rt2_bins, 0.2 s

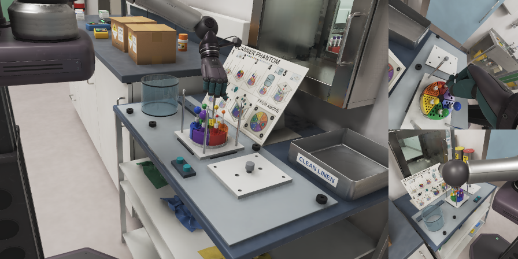R 534 33 942, 0 0 -100, -15 -99 0, 0, tips 35 66 101, 21 42 63, 5 40 65, -10 37 60, -22 37 55. Base. Camera 48 -814 1317, 39 81 -44, 91 -41 6

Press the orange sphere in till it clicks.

0 134 129 120 128 128 128 255 128 128 128 128 128 128 128 128 128 128 128 128 128 128 128 128 128 128
